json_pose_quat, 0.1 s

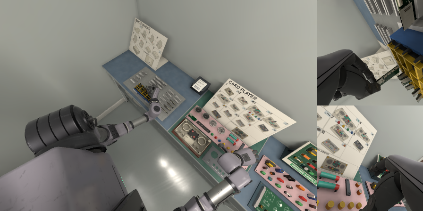R 620 -190 139, 34 -19 -92, 88 -27 39, 96, tips 15 -12 123, 26 105 124, 5 106 125, -16 106 122, -40 102 103. L 399 513 141, -17 98 -5, -98 -16 7, 0, tips 23 -37 125, 21 -52 124, 5 -36 73, -11 -33 67, -26 -32 63. Base. Camera 194 51 869, 23 36 -90, 84 -55 0
{"right": {"position": [0.620, -0.190, 0.139], "rotation": [0.182, 0.792, 0.577, 0.085], "gripper": 0.096, "thumb": [0.015, -0.012, 0.123], "index": [0.026, 0.105, 0.124], "middle": [0.005, 0.106, 0.125], "ring": [-0.016, 0.106, 0.122], "little": [-0.040, 0.102, 0.103]}, "left": {"position": [0.399, 0.513, 0.141], "rotation": [0.425, -0.536, 0.487, 0.543], "gripper": 0.000, "thumb": [0.023, -0.037, 0.125], "index": [0.021, -0.052, 0.124], "middle": [0.005, -0.036, 0.073], "ring": [-0.011, -0.033, 0.067], "little": [-0.026, -0.032, 0.063]}, "base": [0.000, 0.000, 0.000]}

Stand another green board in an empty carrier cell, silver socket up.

{"right": {"position": [0.619, -0.190, 0.138]}, "left": {"position": [0.399, 0.513, 0.109], "rotation": [0.422, -0.536, 0.490, 0.543], "thumb": [0.024, -0.045, 0.123], "index": [0.020, -0.045, 0.121], "middle": [0.005, -0.035, 0.073], "ring": [-0.011, -0.032, 0.067], "little": [-0.025, -0.032, 0.062]}}
